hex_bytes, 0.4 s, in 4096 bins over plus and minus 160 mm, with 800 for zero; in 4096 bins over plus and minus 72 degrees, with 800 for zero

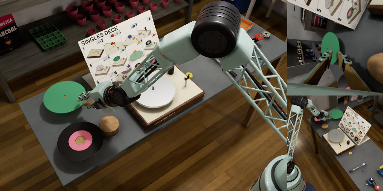R -278 1082 871, -65 64 40, 55 76 -34, 26. Camera 1207, 1 76 64, 100 -1 0

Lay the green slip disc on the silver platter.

80F8EE8838D88047FCDA0
